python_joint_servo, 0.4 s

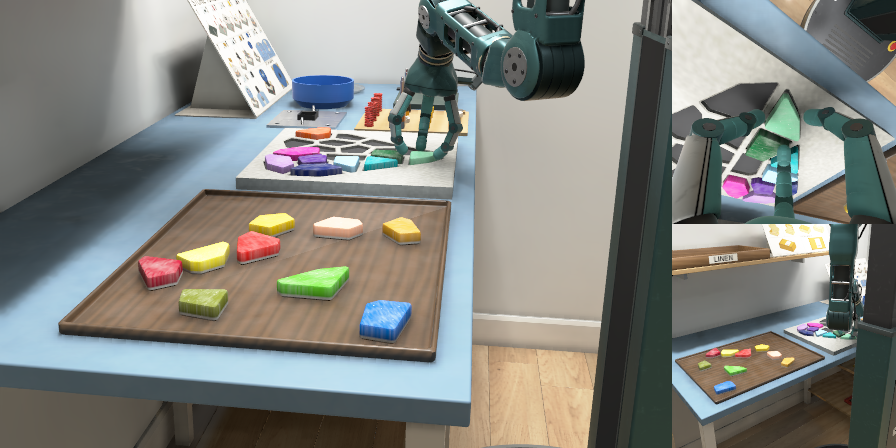R joints 61 -6 115 -13 -74 -147, 231 -279 44, 12 7 -99, 3 100 7, 52, tips 0 -34 152, 31 18 152, -30 17 153. Torso joints 716. Base. Camera 262 1184 395, 8 -94 -32, -100 -8 0
arm.servo_j([1.061, -0.112, 2.007, -0.234, -1.300, -2.559])
arm.gripper.move(0.052)
arm.move_thumb(0.000, -0.034, 0.152)
arm.move_index(0.031, 0.018, 0.152)
arm.move_middle(-0.030, 0.017, 0.153)
torso.move(0.716)
base.move(0.000, 0.000, 0.000)

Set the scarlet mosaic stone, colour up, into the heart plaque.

arm.servo_j([0.803, -0.091, 2.093, -0.270, -1.413, -2.566])
arm.gripper.move(0.073)
arm.move_thumb(0.000, -0.045, 0.152)
arm.move_index(0.039, 0.022, 0.152)
arm.move_middle(-0.038, 0.022, 0.153)
